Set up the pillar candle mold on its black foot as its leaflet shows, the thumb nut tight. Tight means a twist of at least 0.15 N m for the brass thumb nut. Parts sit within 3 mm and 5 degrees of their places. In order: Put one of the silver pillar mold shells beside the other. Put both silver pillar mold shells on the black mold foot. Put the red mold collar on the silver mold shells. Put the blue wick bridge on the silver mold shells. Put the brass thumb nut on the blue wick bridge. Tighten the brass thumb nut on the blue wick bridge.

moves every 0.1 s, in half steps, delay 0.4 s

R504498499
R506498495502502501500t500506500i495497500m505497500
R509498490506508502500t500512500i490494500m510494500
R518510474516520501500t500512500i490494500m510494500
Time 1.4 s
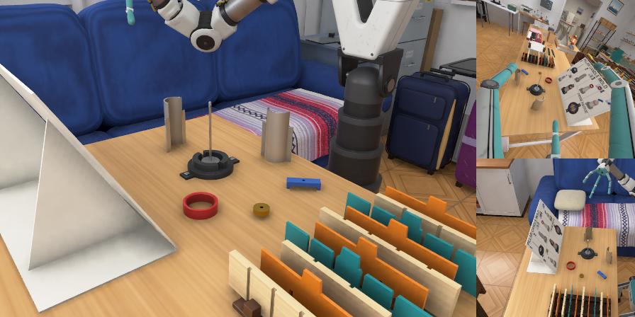C526 R453515490532538413405511470175t500404700i583548700m417548700e478555584

R531530453531538501500t500511500i491495500m509495500
R542562429544554499500t500511500i490495500m510495500
R550592413551566497500t500511500i490495500m510495500e490456539
R552614405555572492500t500511500i491495500m509495500e466444515
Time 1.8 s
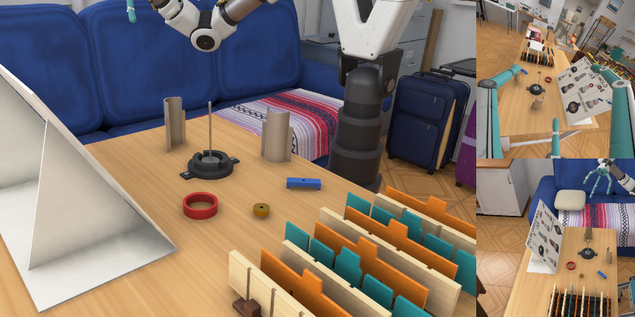C526 R453516489530540413405511472161t500413700i575543700m425543700e478555584

R550626404552572487500t500511500i491494500m509494500e444446472
R542626417544564484500t500511500i491494500m509494500
R532622436533550487500t500511500i490494500m510494500
R521600458520534489500t500511500i490495500m510494500
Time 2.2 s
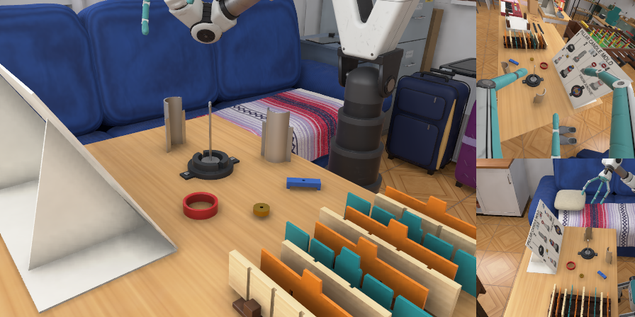C526 R458528478506561421401515505133t500428700i563537700m437537700e478550590

R513568479510518495500t500511500i490494500m510494500
R507538492t500511500i490494500m510494500
Rt500512500i490494500m510494500
Rt500512500i490494500m510494500
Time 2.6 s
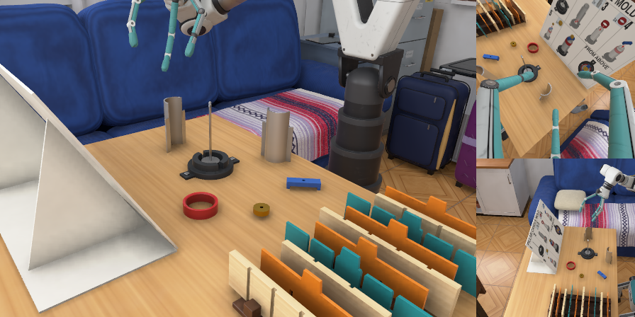C526 R463552466486580441412517544101t500444700i550529700m450529700e469545581

Rt500512500i490494500m511494500
Rt500512500i489494500m511494500
Rt500513500i489494500m511494500
Rt500513500i489494500m511494500
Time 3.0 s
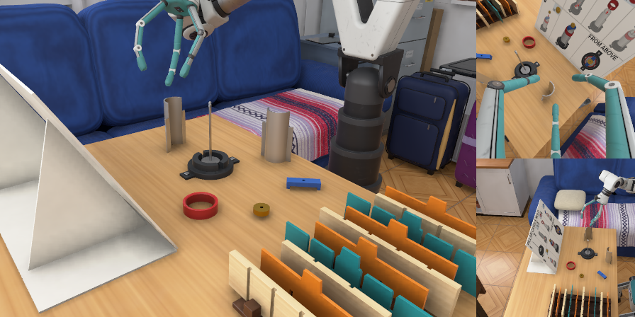C526 R463557465485581443413518547076t500457700i539522700m461522700e470547581

Rt500511500i489494500m511494500
R504496499t500506500i495497500m505497500
R506494500t500503500i495497500m505497500
Rt500505498i495497498m505497498
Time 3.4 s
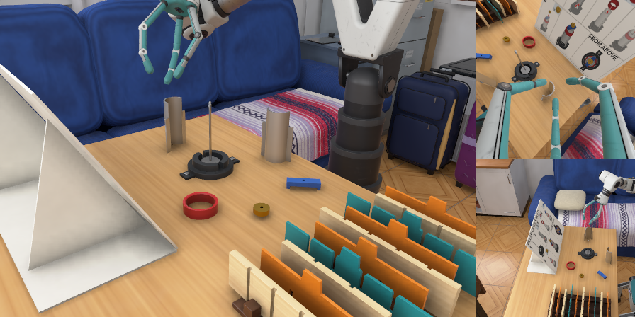C526 R463557465485581443413517547044t500474700i526515700m475515700e470547581

Rt500510497i488493496m512493496
Rt500499500i499499500m501500500
R502498499
Rt500494502
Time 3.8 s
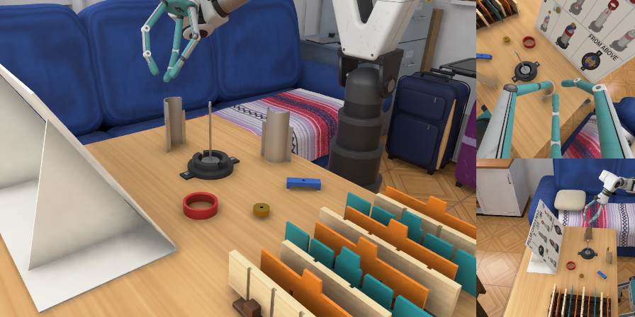C526 R464557465485581443413517547025t500482700i517510700m483510700e470547581

R502500499
R501508496m499500500
R501522496502502501500
R501546498
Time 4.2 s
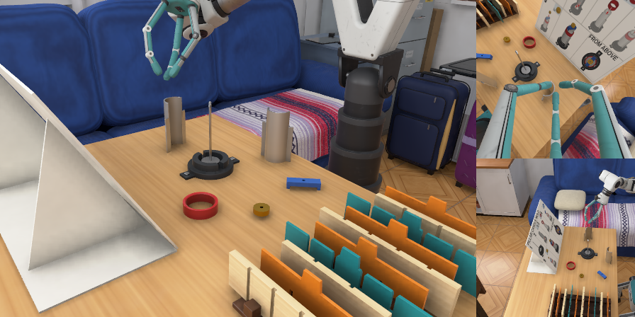C526 R464557465485581443413517547021t500483699i514508699m486509699e470546580

R502566499e534522531
R502570501e538524534
R504560501
R502540501
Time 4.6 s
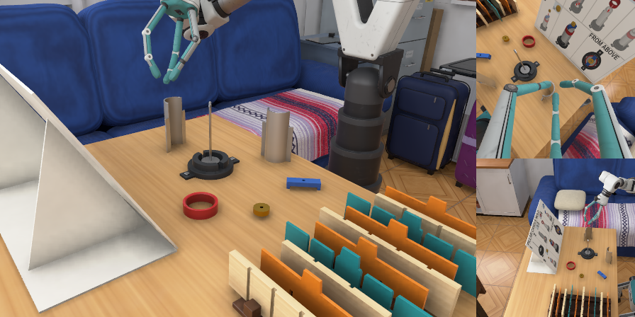C526 R463559464485581443414517547022t500482700i515508699m485509699e470547581

R502524499
hold
hold
hold
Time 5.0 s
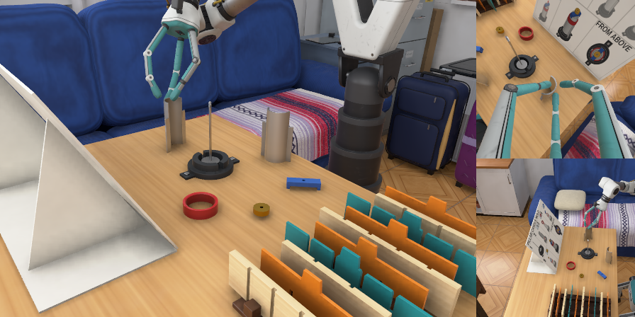C526 R463570465485581443414517548022t500482700i515508699m485509699e475551584

R504498499t500503500i498499500m502499500
Rt500506500i496498500m504498500
Ri496498500
Rt500506500i496498500m504498500
Rt500506500i496498500m504498500
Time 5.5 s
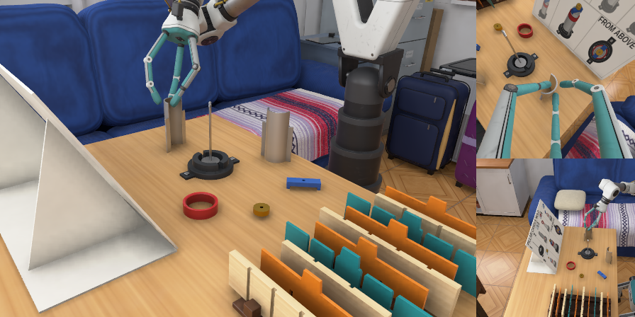C526 R463573464485581443414517548021t500483700i514508699m485508699e476551586

Rt500506500i496498500m504497500
Rt500506500i496498500m504497500
Rt500501500i496497500m499500500
Rt500503499i497498499m503498499
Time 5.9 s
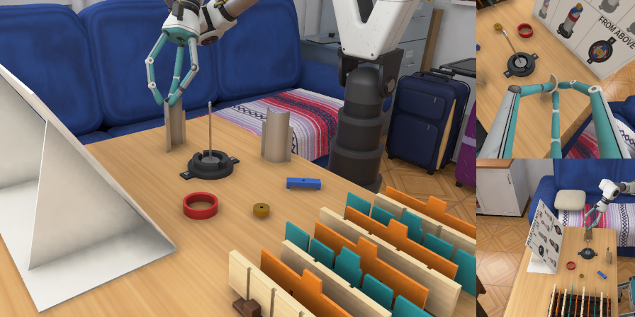C526 R463573465485581443414517548008t500491700i509505699m490506699e476551586

Rt500507496i493495496m508494496
Rt500509496i493495496m510493496
Rt500509497i493494497
Rm505494498
hold
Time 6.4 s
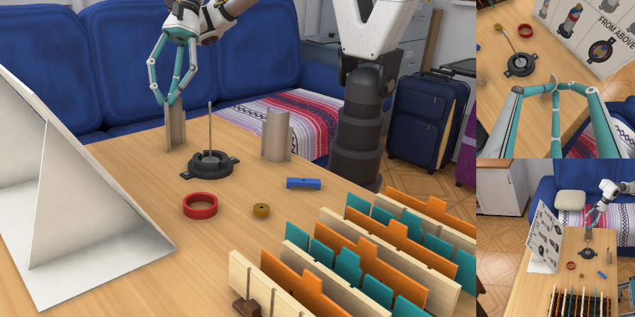C526 R463573465485581443414517548004t500493700i507504700m492506700e476551586

Rm503493498
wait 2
R502492499
R504484499500502500500i495493497m502493498
R518464497500510500500
R537446495500522500500
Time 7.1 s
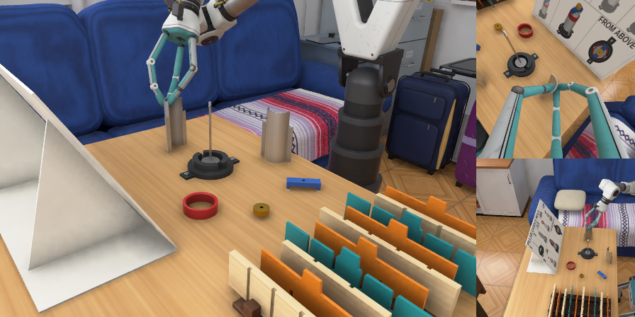C526 R463573464485581443414517548000t500494700i505504699m495505699e476551586

R571428488502544501500
R595420483504560501500e451524331
R593428482502560501500e451514316
R576442483502550501500i496493497m501493498e438462352
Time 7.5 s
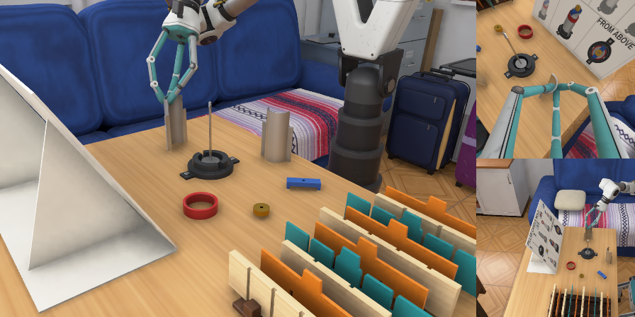C526 R464570464483581444415517550000t500494700i505504699m495505699e474551583

R558456488502538501500e419398402
R548464492502532501500e409348428
R545470495502530501500e415328435
R545470495502530499500e432320427
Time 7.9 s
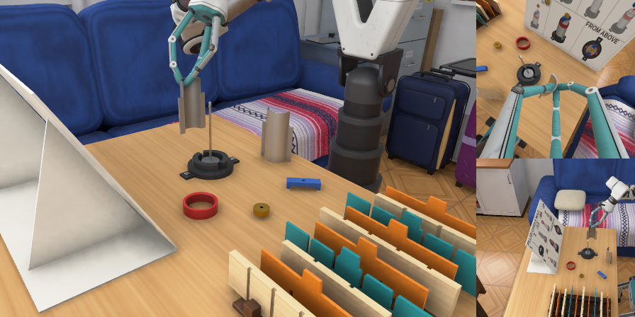C526 R477558462468582452433517573000t500494700i505504699m495504699e466553556

R550468494502534499500t500510496i497493498m502494499e451312408
R553464491502536499500e469308395
R555462492502538499500e495314386
R555462490502540499500e513330387
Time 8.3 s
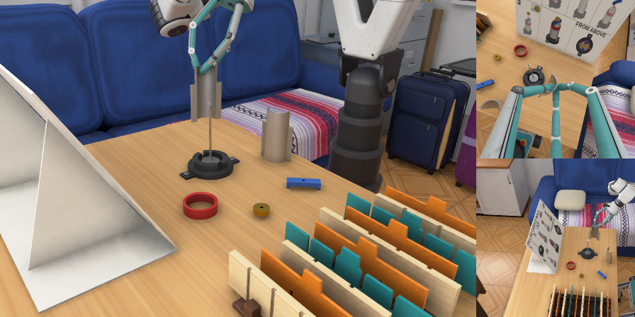C526 R484553461459581459448515584000t500493700i505504699m495504698e453527541

R562460489502544499500e537346379
R584460484503558497500
R607462478502574499500
R625472473502586499500e628356332
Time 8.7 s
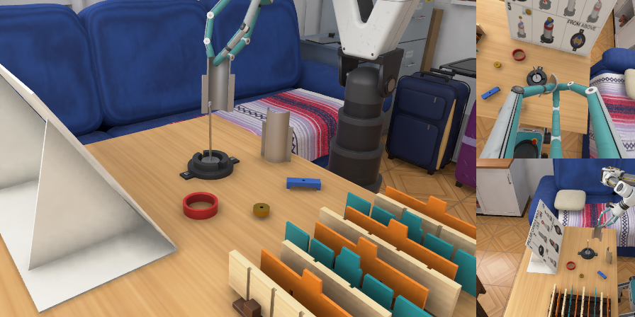C526 R492548461452582469465515593000t500494700i505504699m495504699e450497521

R627484474502590501500e639366358
R616496477502584499500e628390397
R596512481501572498500e608418428
R564540488501548498500e578442455
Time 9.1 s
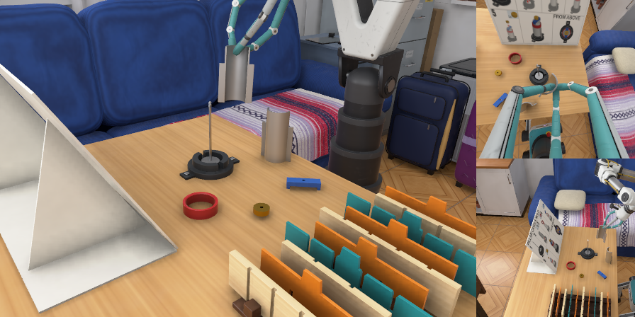C526 R503543459447583484492514599000t500494700i505504699m495504699e459480501

R537570495499528498500e560464468
R517596499e536502469
R506612500e521534465
R504614501e512556462
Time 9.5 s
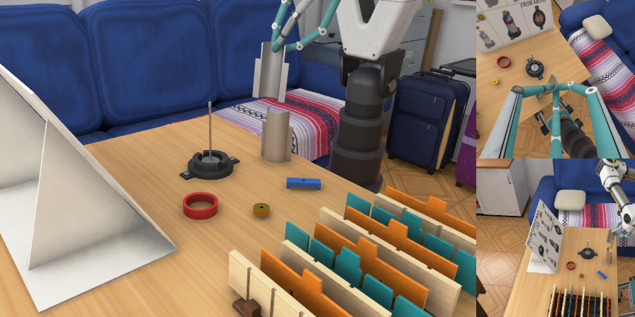C526 R522541457445583511538512592000t500494700i505504699m495504699e481460480

R502604501
R504578501
R504550501
R502524501500500500500
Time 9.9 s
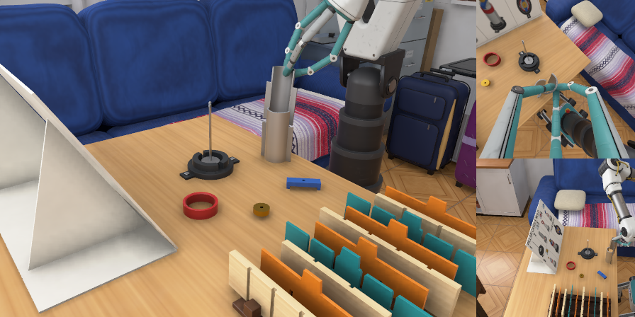C526 R526555457447583518549512586000t500494700i505504699m495504699e490458474

hold
hold
hold
hold
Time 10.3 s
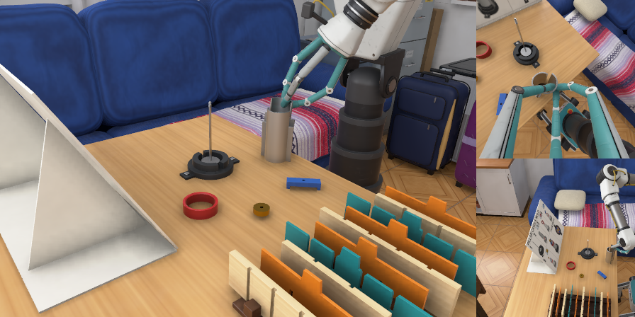C526 R526570457448583518549512586000t500494700i505504699m495504699e491467469

R502498499500498500500
R502498499501494498500
R499498498502490494500
R497498495502486494500
R495498494502490494500
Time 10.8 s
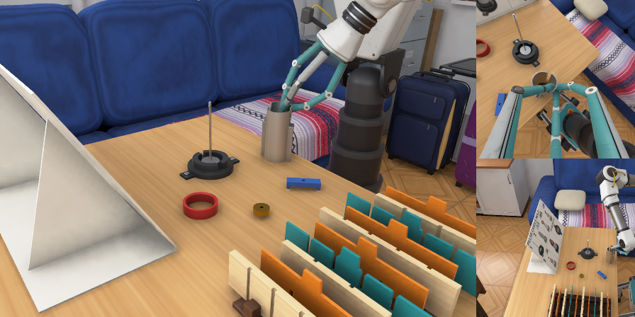C526 R526571457448583518549512586000t500494700i505504699m495504699e491467469

R497500495
R499504496501496498500
R501506496500498500500
hold
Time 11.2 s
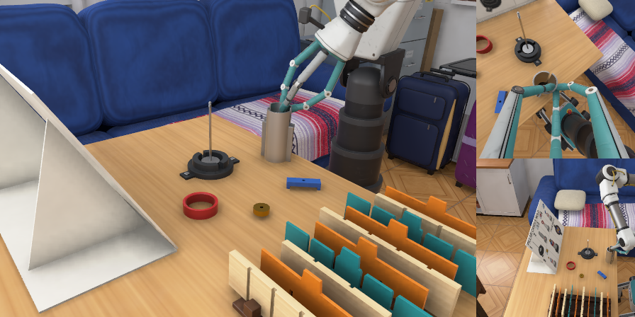C526 R525571456449585516544510589000t500494700i505504699m495504699e490467470

R502502499
hold
R502500501t500508497i497495498m501495499
Rt500503499i499498499m500498499
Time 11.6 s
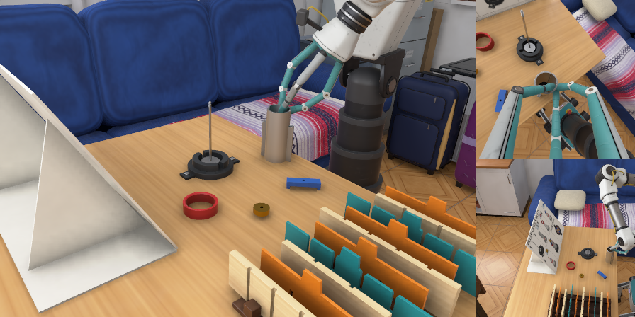C526 R525572456450585515542509590000t500494700i505504699m495504699e489467471

Rt500499500i501500500m499500500
Rt500499500i501501500m499501500
Rt500498500i502501500m498501500
Rt500498500i502501500m497501500
Rt500494499i505502500m494503500
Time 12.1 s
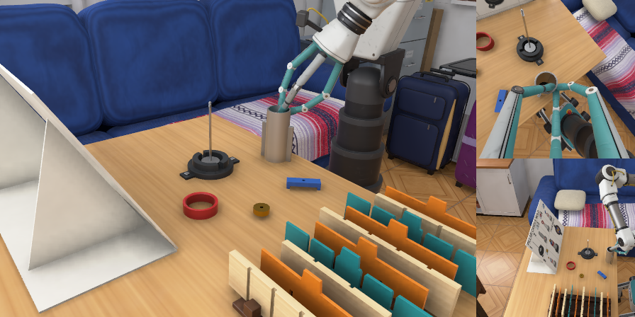C526 R525573455449585515542509590004t500491700i506505699m494505699e489467470

Rt500493499i506503500m493503500
Rt500494500i506502501m495502501
hold
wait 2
R504490501
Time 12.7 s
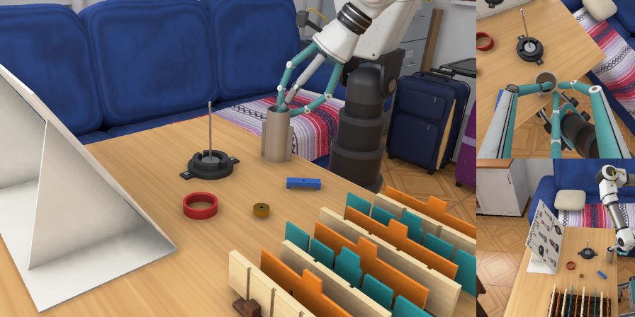C526 R525573455449585515542509590016t500485699i512507699m487508699e489467471

R504476501t500498500i502501500m498501500
R504452499t500493500i507504500m493504500
R502432499499500498500t500488500i512507500m488506500
R497430497497500491500t500484500i514509500m486508500
R491442495494502477500t500486500i513508500m487507500
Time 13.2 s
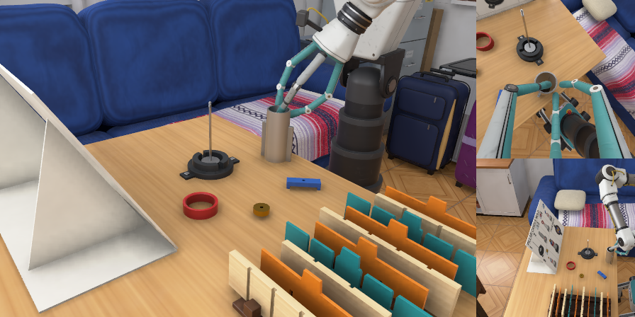C526 R525572456449585515542509590020t500483700i514508700m486508700e489467471

R483464488487502459500
R476482484483502445500
R472506483480502435500
R471524485479504437500t500499500
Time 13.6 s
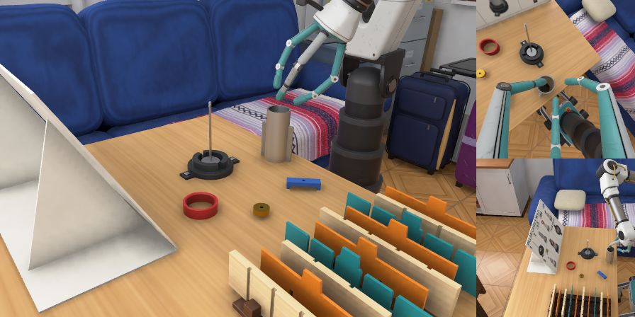C526 R525562455454588513543509590056t500465700i529517700m471517700e484461477

R479526487483504451500
R488520490489502467500
R498508493493500483500
hold
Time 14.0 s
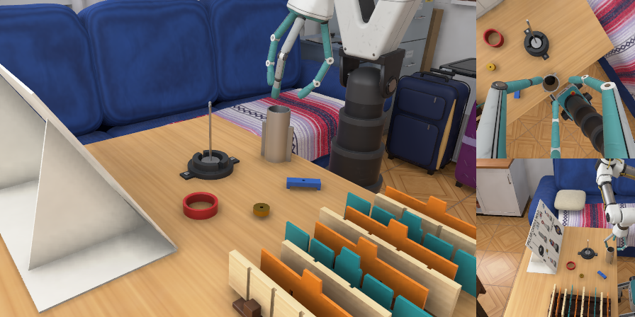C526 R522562452485599505546502589063t500462700i533519700m467519700e463469499

hold
hold
hold
hold
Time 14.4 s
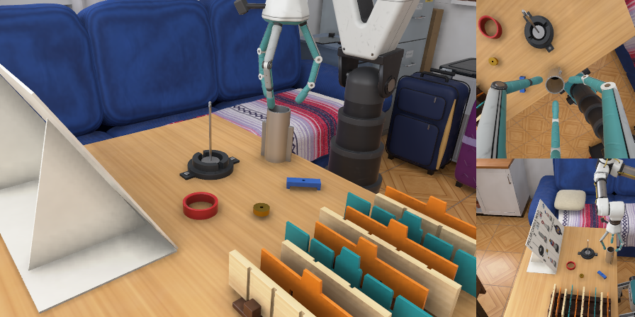C526 R522565450500600500547500588064t500462700i533519700m467519700e457476508

hold
R504500501
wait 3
R502512501502502501500
R500528500502504501500
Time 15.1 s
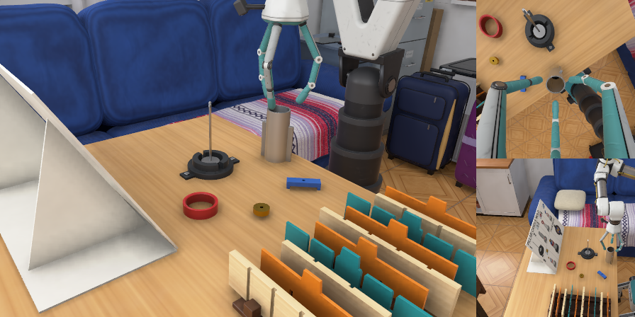C526 R522565450500600500547500588064t500462700i533519700m467519700e457476508

R500548500
R502558501500502500500
R504550501
R504532499
R502514499
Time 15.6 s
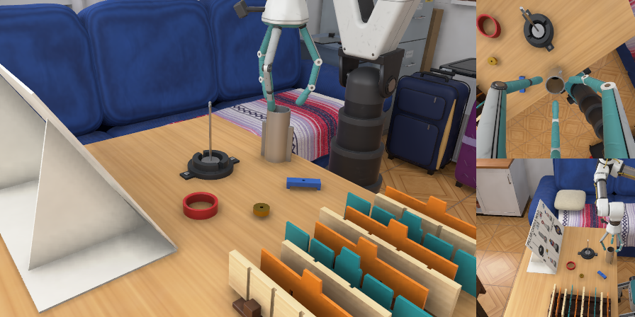C526 R522568451500600500548500588064t500462700i533519700m467519700e457479508

hold
R502500501
Rt500503500i497498500m503499500
Rt500509500i492495500m508496500
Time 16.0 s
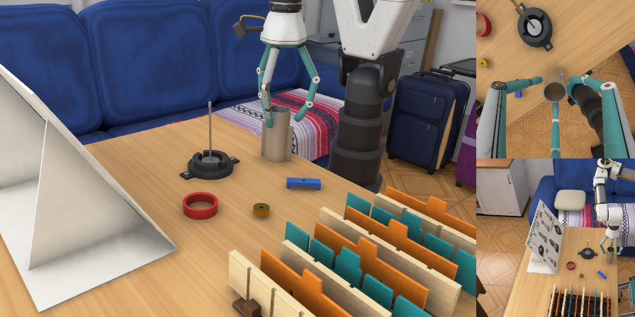C526 R522575451500600500548499587064t500462700i533519700m467519700e456483506

Rt500512500i489493500m511494500
Rt500503499i498499499m502499499
Rt500506498i493496498m507496498
Rt500511497i487492496m513492496
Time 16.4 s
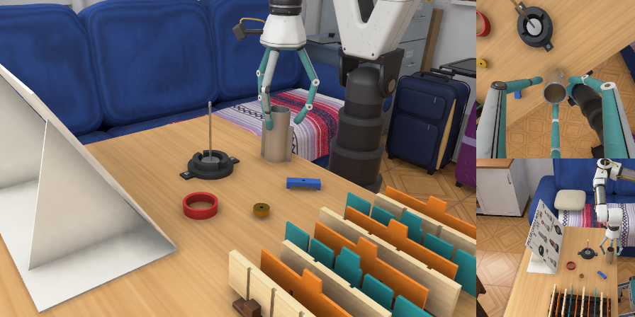C526 R521576451500600500549500587063t500462700i533519700m467519700e456483507

Rt500518495i478487493m522487493
Rt500517496
Rt500516496
hold
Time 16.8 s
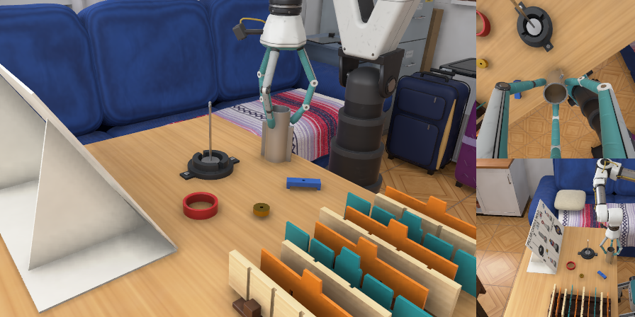C526 R522576451500600500549500587044t500471699i524514699m475515699e456483507

hold
hold
Rm520487493
hold
hold
hold
Ri480489493
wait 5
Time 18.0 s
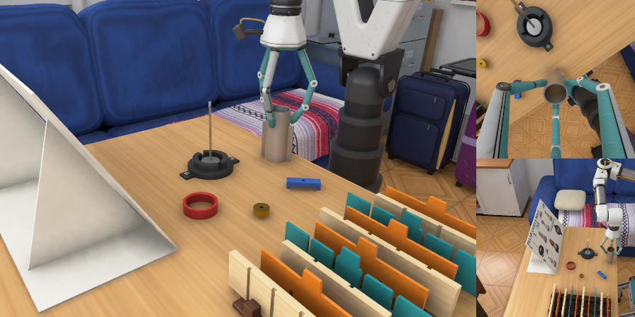C526 R522576451500600500549500587041t500473698i523514699m476514699e456483507

hold
hold
hold
hold
Rm520487493
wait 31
Rm521486493
hold
hold
Rm521487493
hold
Rt500515497
R502494499
R502484499
R502460499t500515496i481488494e502474509
R502428499
R493398496500504500500
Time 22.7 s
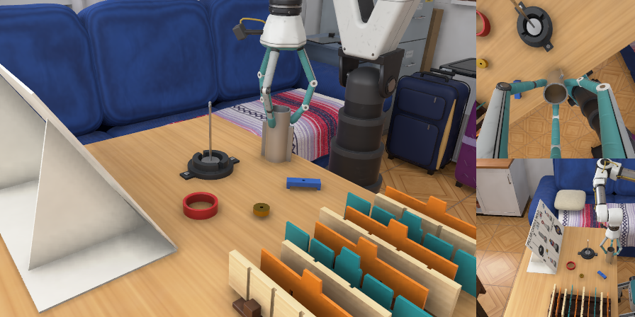C526 R522576451500600500549500587041t500473699i523514699m476514699e456483507

R480376492500508500500i480489494
R451368481500518500500m520487493
R424366469500528500500
R400380459502536501500
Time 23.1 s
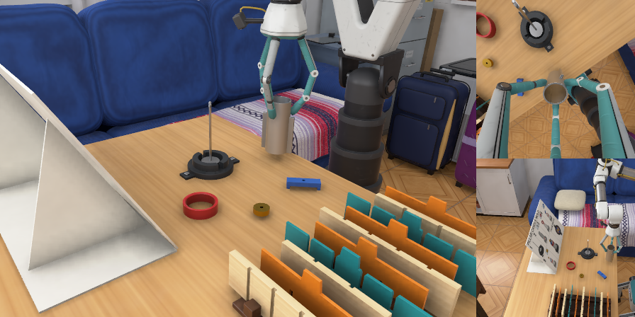C526 R521567450500600500549500587041t500473699i523513699m476514699e457477508

R384400454502542501500e497466543
R384434454502542501500e500476529
R389464458500540500500m521487493e498490520
R412500465500532500500e495508509
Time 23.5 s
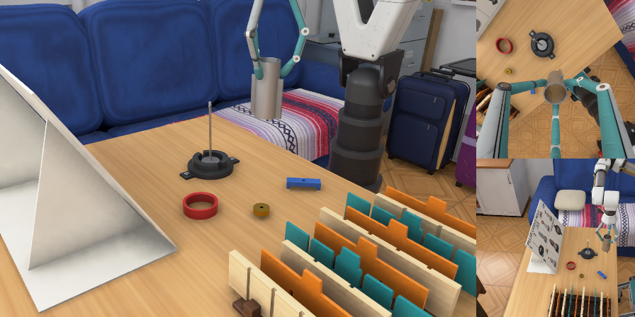C526 R513548447500600500558500582041t500473699i523514699m476514699e456470514

R440530476499522502500e490524505
R469566486499512502500i481488494e487538500
R487594494e486548498
R498612499e487552496
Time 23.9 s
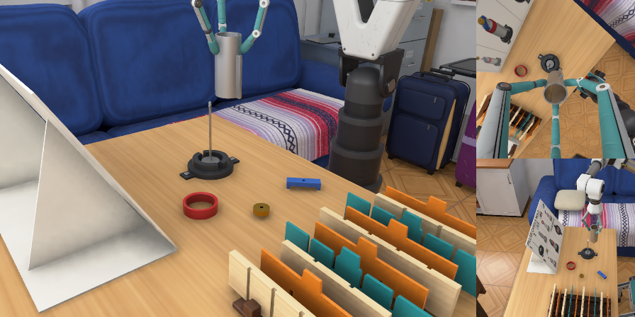C526 R494538440501600501575499566041t500473699i523514699m476514699e456466519

R502618501
R504602501
R504580501i480489494
R504550499m520487493
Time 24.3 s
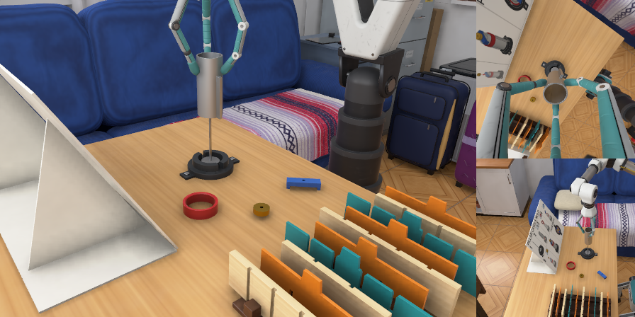C526 R488549437501600501580499560041t500473699i523513699m476514699e455470519

R504528499
R504514501
hold
hold
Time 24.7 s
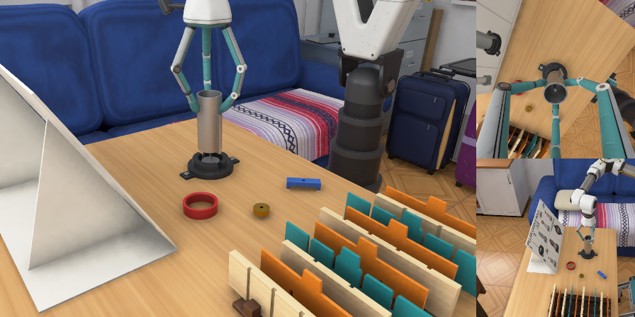C526 R487566437501600501580499560041t500473699i523513699m476514699e453479517

hold
R502496499
hold
hold
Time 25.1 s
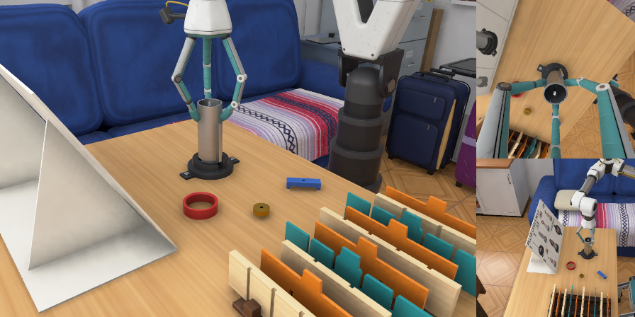C526 R488569437501600501580499560041t500473699i523514699m476514699e453481517

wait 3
Rm521487493
Rt499515496
Rt499515496
Rt499515496
Rt499515496
R504498499500502500500t499515496
Rt499515496
R504502499t499515496
R504506499t499515496
R504506501t499515496i481488493
R504506501t499515496
Rt499515496
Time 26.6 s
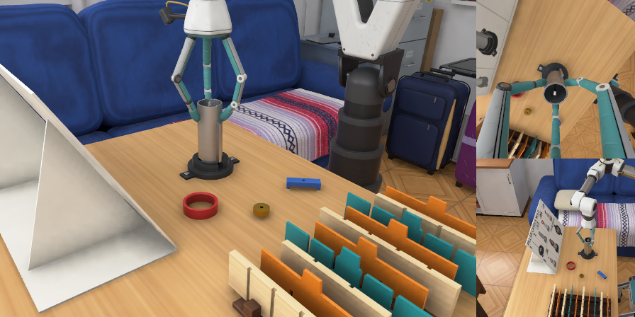C526 R488569437501600501580499560041t500473699i523514699m476514699e453481517

Rt499515496
R502498499t499515496i481489494
Rt499515496
Rt499515496
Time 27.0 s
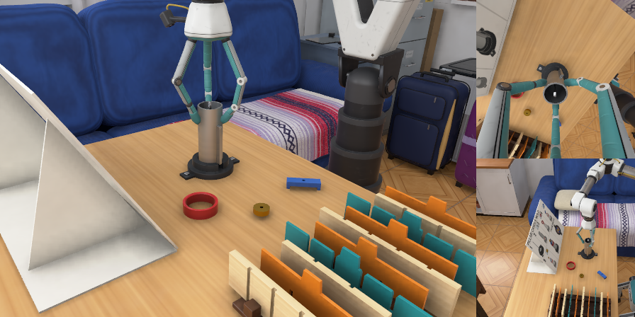C526 R488570437501600501580499560041t500473699i523513699m476514699e453481517

Rt499515496
Rt499515496
Rt499515496
Rt499515496
R502494499t499515496m520487493
Rt499515496
Rt499515496
Rt499515496
Rt499515496
R504498501t499515496
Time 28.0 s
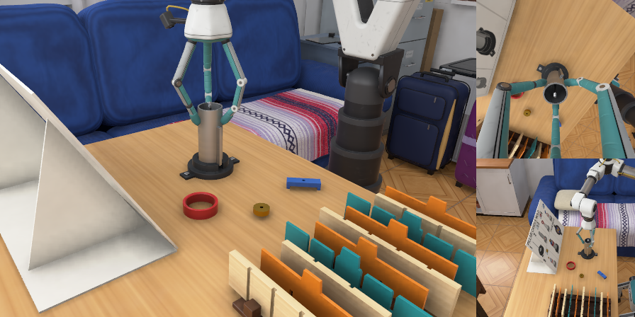C526 R488570437501600501580499560041t500473699i523513699m476514699e453482517

Rt499515496
Rt499515496
Rt499515496
Rt499515496
Rt499515496
Rt499515496m521487493
Rt499515496
Rt499515496
Rt499515496
Rt499515496
Rt499515496
R502498499t499515496
R502502499t499515496
R502508501t499515496
R502512501t499515496
R504512501t499515496
R504508501t499515496
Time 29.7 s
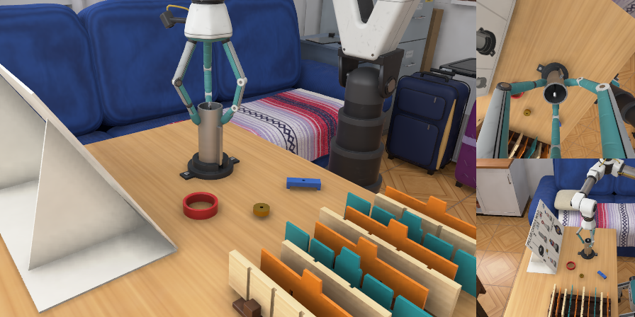C526 R488570437501600501580499560041t500473699i523513699m476514699e453482517

Rt499515496
Rt499515496
Rt499515496
R502498499t499515496
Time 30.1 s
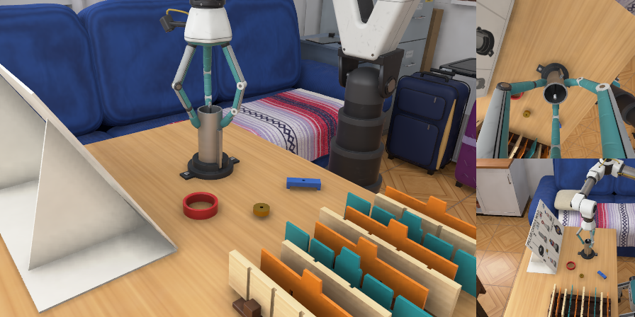C526 R488572437501600501580499560041t500473699i523513699m476514699e453483517

Rt499515496
Rt499515496
Rt499515496
Rt499515496
Rt499515496
Rt499515496
Rt499515496
Rt499515496
Rt499515496m521486493
Rt499515496
Rt499515496
Rt499516496
Rt499516496
Rt499515496
Rt499515496
Rt499515496
Rt499516496
Rt499516496
Rt499515496
Rt500508498i491494497m511493497
Rt500499500i500500501m500500501
Ri501500500m499500500
Rt500499500i501501500m499501500
Rt500498500i501501499m499501499
Rt500497500i502501500m498501500
Rt500494500i506503500m495503500
